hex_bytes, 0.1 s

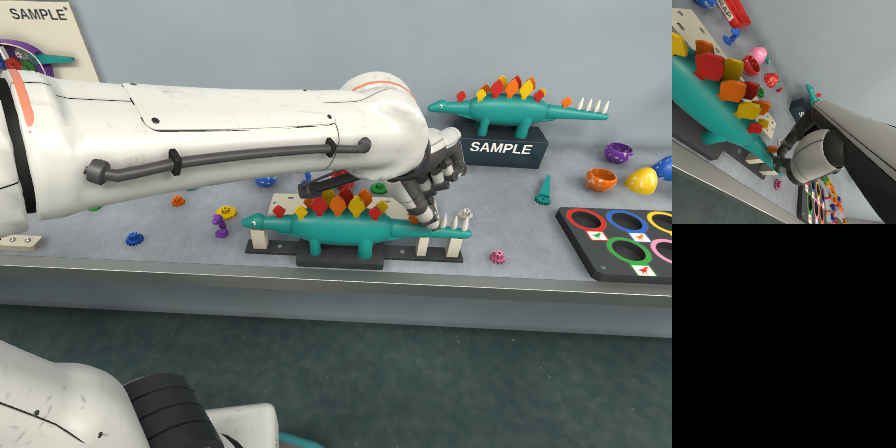R 158 398 492, 47 88 3, 11 -9 99, 0, tips 21 53 176, 23 78 178, 10 63 89, -14 60 80, -31 59 72. Base. Camera 491, 0 65 76, 100 -1 0

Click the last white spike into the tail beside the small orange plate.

8097F9819800800800FFF800800800800800800800800800800800800800800800800800800
